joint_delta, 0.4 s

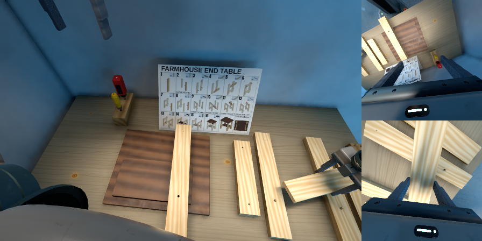R joints 43 63 -63 101 -113 78 94, 519 -444 109, 0 -1 -100, -85 -53 0, 77. L joints 124 66 -92 111 115 -111 50, 469 399 590, 0 0 -100, 0 100 0, 128. Torso joints 805. Base. Head 19 53. Camera 125 24 801, 57 19 -80, 32 -95 0

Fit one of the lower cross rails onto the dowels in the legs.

R482468514558465541768490 B500500500
